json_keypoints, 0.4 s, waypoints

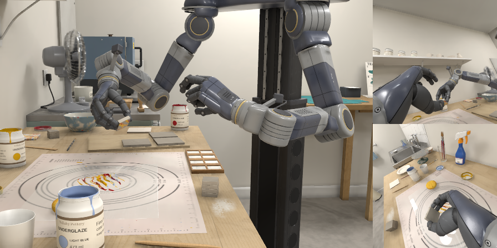R 522 -85 1019, -15 75 -65, 98 1 -22, 33, tips 15 23 124, 23 71 126, 6 70 125, -10 43 56, -22 42 51. L 444 112 1087, -3 -95 -30, -40 29 -87, 50, tips 15 -14 125, 24 -79 125, 6 -79 125, -10 -40 66, -21 -39 59. Base. Camera 1186 841 1206, -69 -70 -17, -71 70 0
{"right": {"points": [540.0, -174.1, 1097.1, 495.6, -84.9, 1025.1, 547.6, -84.4, 1013.4], "thumb": [14.6, 22.5, 124.1], "index": [23.4, 71.2, 125.6], "middle": [6.4, 70.4, 125.3], "ring": [-10.0, 43.4, 55.6], "little": [-21.8, 41.9, 50.7]}, "left": {"points": [447.6, 226.8, 1123.1, 429.6, 122.3, 1057.1, 457.5, 102.4, 1117.7], "thumb": [15.3, -14.3, 124.5], "index": [23.9, -79.0, 125.0], "middle": [6.5, -78.8, 125.2], "ring": [-9.8, -39.9, 65.8], "little": [-20.9, -38.8, 59.4]}, "base": [0.0, 0.0, 0.000]}

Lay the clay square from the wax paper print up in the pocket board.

{"right": {"points": [508.6, -179.8, 1100.2, 479.8, -65.0, 1072.7, 515.5, -65.9, 1058.5], "thumb": [15.7, 37.2, 120.7], "index": [22.6, 63.9, 124.3], "middle": [6.1, 63.8, 123.4], "ring": [-10.1, 43.7, 55.4], "little": [-21.4, 41.9, 50.7]}, "left": {"points": [478.8, 143.9, 1099.3, 461.9, 24.1, 1068.1, 495.2, 23.7, 1128.7], "thumb": [15.3, -14.9, 124.5], "index": [23.9, -78.3, 125.2], "middle": [6.4, -78.9, 125.0], "ring": [-10.0, -39.9, 66.3], "little": [-21.4, -38.8, 59.5]}, "base": [-0.1, 0.1, 0.000]}
